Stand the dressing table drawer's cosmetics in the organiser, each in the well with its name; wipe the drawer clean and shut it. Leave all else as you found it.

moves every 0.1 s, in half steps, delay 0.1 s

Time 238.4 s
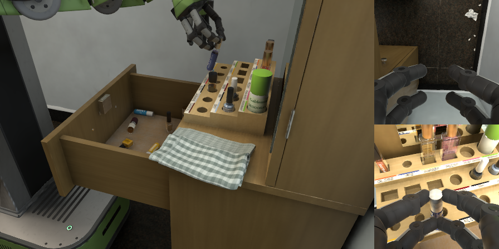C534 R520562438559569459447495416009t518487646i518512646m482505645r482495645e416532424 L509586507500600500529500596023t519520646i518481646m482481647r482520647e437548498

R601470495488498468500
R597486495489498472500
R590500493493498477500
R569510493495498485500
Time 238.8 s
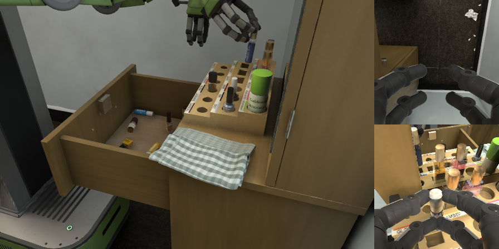C534 R541557437570554453446498416009t518487646i518512646m482505645r482495645e428528428 L509586507500600500529500596023t519520646i518481646m482481647r482520647e437548498

R542514495
R517510495t500520490i500474487
hold
hold
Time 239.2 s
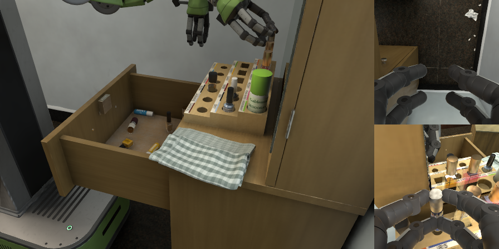C534 R550559436573550453446499416009t518487646i518512646m482505645r482495645e436526430 L509586507500600500529500596023t519520646i518481646m482481647r482520647e437548498

hold
R498500501
R500504500
R500508500
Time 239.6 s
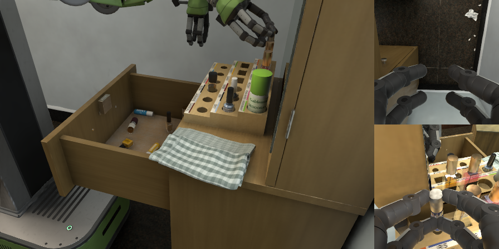C534 R550559436573550453446500416009t518487646i518512646m482505645r482495645e435526430 L509586507500600500529500596023t519520646i518481646m482481647r482520647e437548498

R498510501
R498510501
R498510501
R497510499
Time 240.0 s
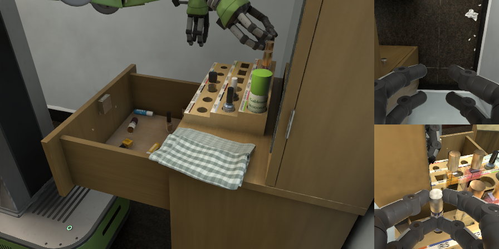C534 R550561437573550453446500416009t518487646i518512646m482505645r482495645e436526430 L509586507500600500529500596023t519520646i518481646m482481647r482520647e437548498

R496510499
R496510499
R497510499
R497510499
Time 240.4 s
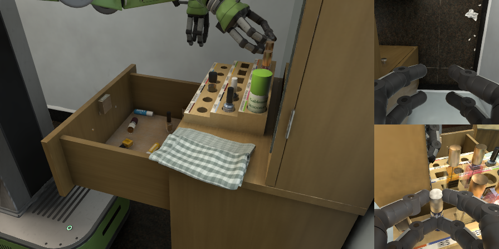C534 R550564437573550453446500416009t518487646i518512646m482505645r482495645e436527430 L509586507500600500529500596023t519520646i518481646m482481647r482520647e437548498

R497508499
R496506499
R497502499
hold
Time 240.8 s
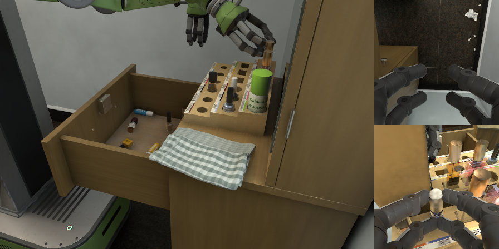C534 R550566437573550453446500416009t518487646i518512646m482505645r482495645e436528430 L509586507500600500529500596023t519520646i518481646m482481647r482520647e437548498

hold
Rt500518491i500476489m500479488r500521488
Rt500508497i500489496m500490496r500510496
Rt500499500i500499500m500500501r500500501
Ri500501500m500501500r500499500
Rt500499499i500501499m500501499r500499499
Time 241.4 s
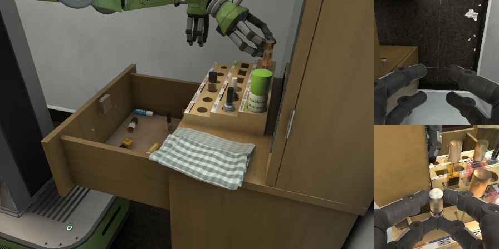C534 R550566437573550453446500416011t518486646i518513647m482506646r482494646e436528430 L509586507500600500529500596023t519520646i518481646m482481647r482520647e437548498

Rt500499500i500502500m500502499r500498499
Rt500496500i500503500m500503500r500497500
Rt500494500i500505500m500510501r500490501
Rt500496500i500504500m500510501r500490501
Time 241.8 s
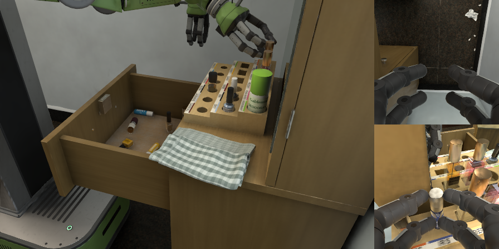C534 R550566437573550453446500416020t518481646i518517647m482511646r482489646e436528430 L509586507500600500529500596023t519520646i518481646m482481647r482520647e437548498

Rt500499500i500502500
Rt500501500
Rr500498500
Rm500501500
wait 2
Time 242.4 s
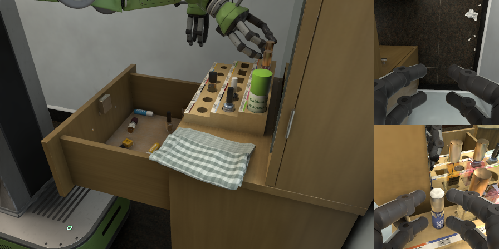C534 R550566437573550453446500416023t518480646i518519647m482519646r482481646e436528430 L509586507500600500529500596023t519520646i518481646m482481647r482520647e437548498

R483484505t500496500i500505500m500505500r500495500
R463476510502500499500t500492500i500509500m500509500r500491500
R432488505512506498500i500508500
R406510494524512497500
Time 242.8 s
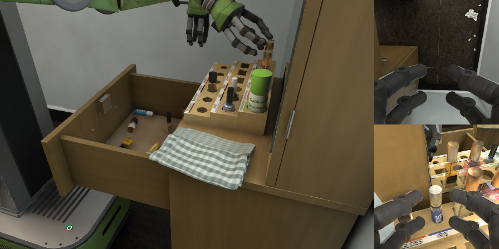C534 R546563438573551454446501416034t518475646i518525647m482524646r482476646e433529430 L509586507500600500529500596023t519520646i518481646m482481647r482520647e437548498

R393522487537520497500 L497498499
R393528481548528500500
R398536482554534504500
R402544481555536508500
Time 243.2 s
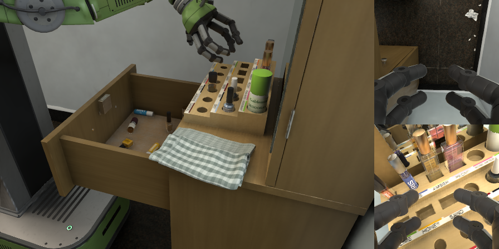C534 R524568436567562460435525428039t518472646i518528647m482528646r482472646e417539423 L509586507500600500529500596023t519520646i518481646m482481647r482520647e437548498

R406552481552538511500
R408558481549538516500
R412564480546536519500e460512466 Le502502499
R416568478543534524500
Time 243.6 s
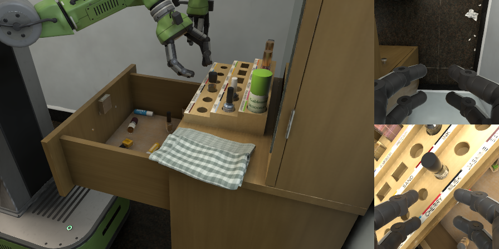C534 R505580433553580471418539459039t518472646i518528647m482528646r482472646e406544416 L509586507500600500529500596023t519520646i518481646m482481647r482520647e437548498

R419572477540536527500
R421574477536538528500
R423576474535542531500
R424574472533544532500
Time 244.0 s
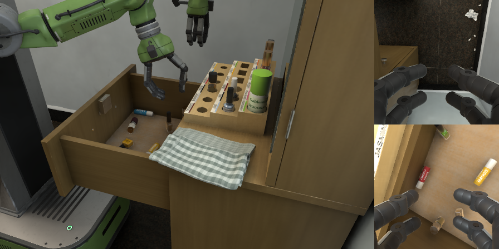C534 R488595429531594484405530492039t518472646i518528647m482528646r482472646e399547409 L509586507500600500529500596023t519520646i518481646m482481647r482520647e437548498

R424574472529548533500
R424574472525550534500
R424574472521548533500
R422572472518542530500
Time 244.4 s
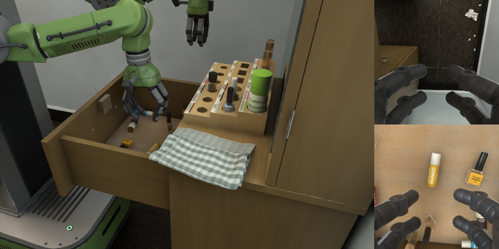C534 R472611423505600498405506529039t518472646i518528647m482528646r482472646e394551405 L509586507500600500529500596023t519520646i518481646m482481647r482520647e437548498

R426570477512534524500
R433562481505524517500
R448546489503514510500
R467530494501506504500
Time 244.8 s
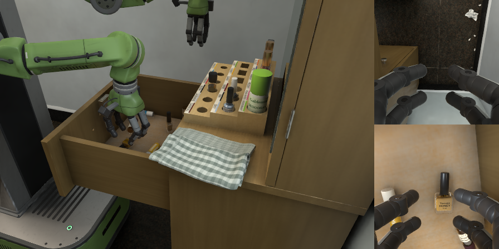C534 R457625419490599506414488549039t518472646i518528647m482528646r482472646e388555402 L509586507500600500529500596023t519520646i518481646m482481647r482520647e437548498

R482516497
R493504498
hold
hold
R498508501
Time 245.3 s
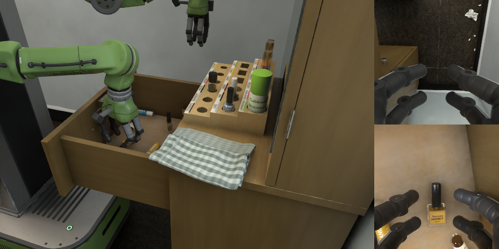C534 R454628419489599507415487551039t518472646i518528647m482528646r482472646e385556401 L509586507500600500529500596023t519520646i518481646m482481647r482520647e437548498

R496518501503500501500
R496524501
R497524499
R496524499500502500500
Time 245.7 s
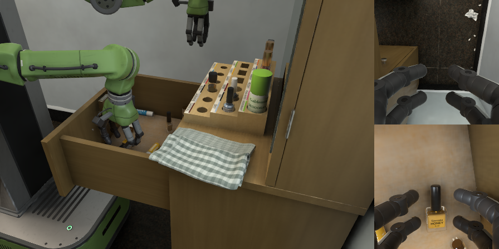C534 R453631419488599508415486550039t518472646i518528647m482528646r482472646e386557401 L509586507500600500529500596023t519520646i518481646m482481647r482520647e437548498

R496520499
R496512501
hold
Rt500499501r500499501
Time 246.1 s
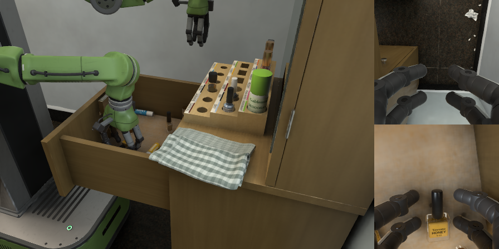C534 R453635419489599507415486551039t519473646i518528647m482528646r482473646e386558401 L509586507500600500529500596023t519520646i518481646m482481647r482520647e437548498

hold
Rt500501501i500497500m500498500r500501501
Rt500504501i500495500m500496501r500504501
R496502499i500495500m500496500
Rt500505500i500495500m500495500r500505500
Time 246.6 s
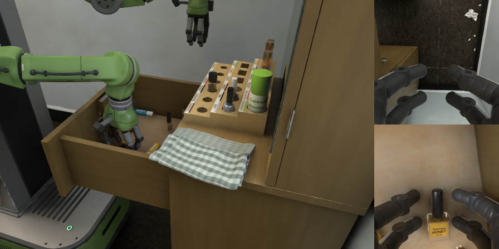C534 R453635419489599507415487551034t519475647i518525647m482526647r482475647e386558401 L509586507500600500529500596023t519520646i518481646m482481647r482520647e437548498

Rt500506500i500495500m500494500r500506500
Rt500506500i500495500r500506500
Rt500505500i500495500m500501500r500501500
Rt500505500i500495500
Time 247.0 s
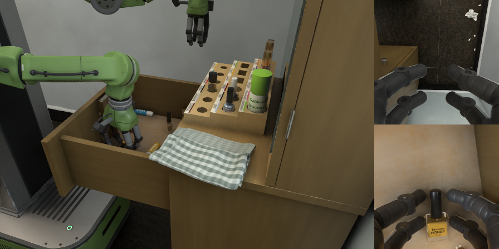C534 R453635419489599507415487551021t519482647i518519647m482522647r482478647e385558401 L509586507500600500529500596023t519520646i518481646m482481647r482520647e437548498

Rt500505500i500495500m500500499
Rt500505500i500495500
Rt500505500i500495500
Rt500501500i500495500
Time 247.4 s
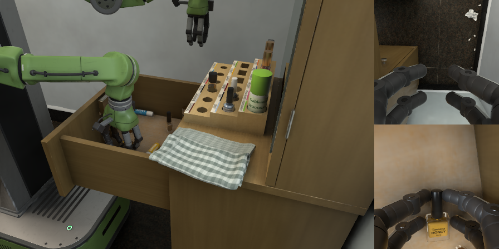C534 R453635419489599508415487551011t519487647i518514647m482524647r482478647e385558401 L509586507500600500529500596023t519520646i518481646m482481647r482520647e437548498

Rt500504498i500494497m500494498r500507498
Rt500508496i500488494m500487496r500513496
Rt500513494i500484492m500482494r500518494
Rm500483495
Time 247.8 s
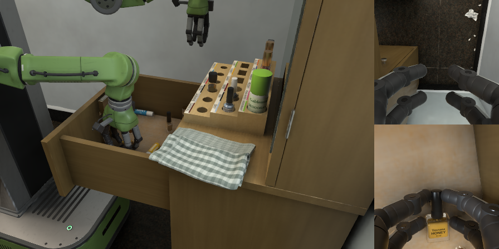C534 R453635419489599508415486551008t519488647i518512646m482522646r482479646e385558401 L509586507500600500529500596023t519520646i518481646m482481647r482520647e437548498

Rm500484495
R509486501499498498500t500511495
R521468502499496496500
R544444507492484488500
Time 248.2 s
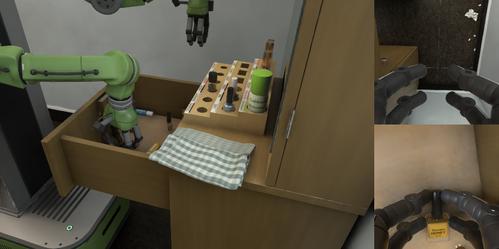C534 R454633419489599507415487551008t519489646i518512646m482522646r482480646e386558401 L509586507500600500529500596023t519520646i518481646m482481647r482520647e437548498

R561430514483470478500e514494506 Le497492499
R569422520474460470500
R565426521470454470500
R562430523466452471500
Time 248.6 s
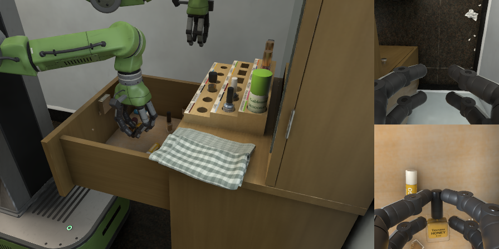C534 R467619422505600493405507531008t519489646i518512646m482522646r482480646e389556403 L509586507500600500529500596023t519520646i518481646m482481647r482520647e437547498

R559432521464452472500
R557432520462452472500
R557430520459452471500
R557426520457454471500
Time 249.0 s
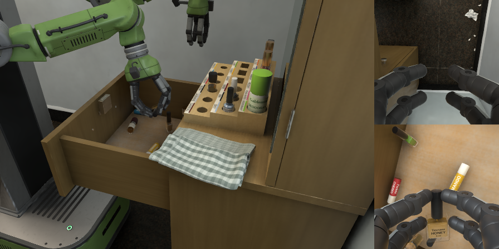C534 R480605426531591474405529492008t519489646i518512646m482522646r482480646e392553407 L509586507500600500529500596023t519520646i518481646m482481647r482520647e437547498

R557426520458456473500
R560424517456458474500
R562424516454460473500
R564428518451462471500
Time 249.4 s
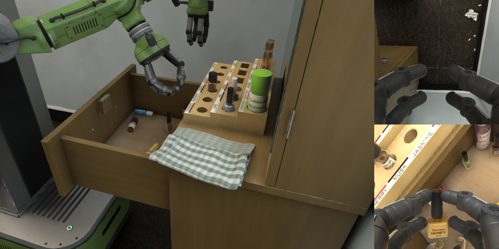C534 R494589429557573461420537453008t519489646i518512646m482522646r482480646e394552410 L509586507500600500529500596023t519520646i518481646m482481647r482520647e437547498

R566434517451464469500
R570442516449466470500
R574454515446470469500
R580464515446474469500
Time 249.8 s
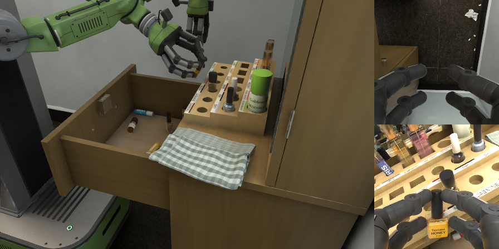C534 R509575433579543457443528423008t519489646i518512646m482522646r482480646e397552414 L509586507500600500529500596023t519520646i518481646m482481647r482520647e437547498

R587476517446480469500
R588488520449486472500
R587502523457490476500e578482542
R569508520472494484500
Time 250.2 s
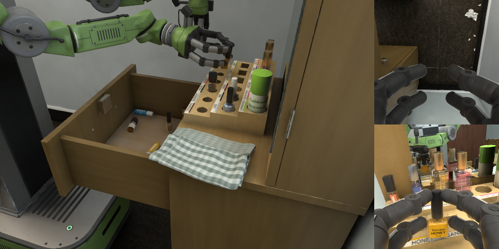C534 R528569437590510457456506410008t519489646i518512646m482522646r482480646e406552420 L509586507500600500529500596023t519520646i518481646m482481647r482520647e436547498

R546510513487498492500
R521508506
hold
R497500497502498499500
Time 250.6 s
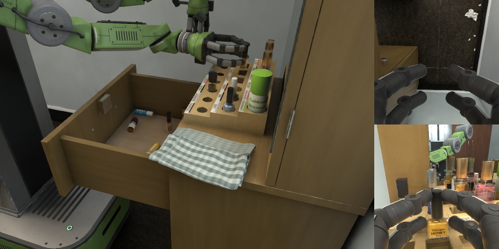C534 R537571440591500458458499409008t519489646i518512646m482522646r482480646e418548426 L509586507500600500529500596023t519520646i518481646m482481647r482520647e436547498

hold
hold
hold
hold
R499502498
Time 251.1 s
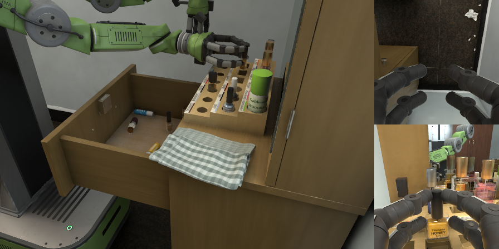C534 R537571440591500458458500409008t519489646i518512646m482522646r482480646e418548426 L509586507500600500529500596023t519520646i518481646m482481647r482520647e436547498

R499506498
R499510498
R499512498
R499510498
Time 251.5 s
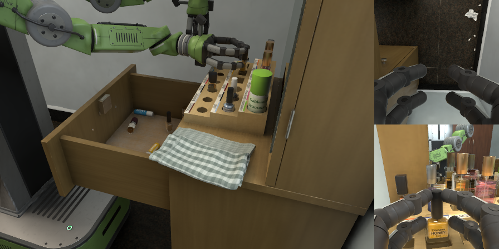C534 R537573440591500458458500409008t519489646i518512646m482522646r482480646e418548426 L509586507500600500529500596023t519520646i518481646m482481647r482520647e436547498

R497508499
R496510499
R497514499
R500510500
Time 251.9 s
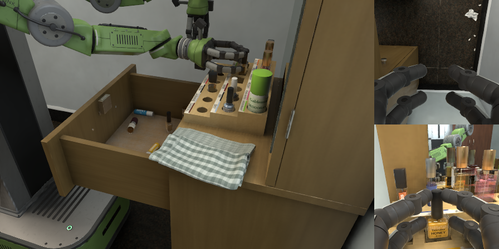C534 R537575440591500458458500409008t519489646i518512646m482522646r482480646e419548427 L509586507500600500529500596023t519520646i518481646m482481647r482520647e436547498

R497510499
R497508499
hold
hold
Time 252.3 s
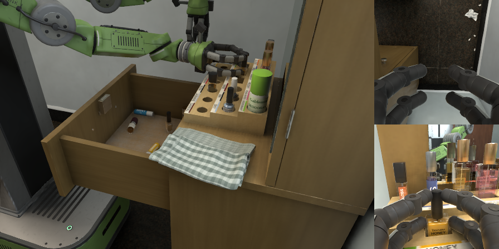C534 R537578440591500458458500409008t519489646i518512646m482522646r482480646e420548427 L509586507500600500529500596023t519520646i518481646m482481647r482520647e436547498

Rt500509496i500486494m500486496r500514495
Rt500504499i500494498m500494499r500506499
Rt500499500i500501500m500501500r500499500
Rt500499500i500501500m500501500
Rt500498500i500502500m500501500r500498500
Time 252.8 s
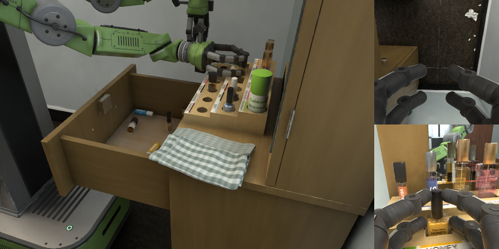C534 R537578440591500458458500409009t519488647i518513647m482523646r482479647e420548427 L509586507500600500529500596023t519520646i518481646m482481647r482520647e436547498

Rt500498500i500502500m500502500r500498500
Rt500495500i500505500m500504500r500496500
Rt500488500i500512500m500509500r500491500
Rt500489500m500507500r500493500
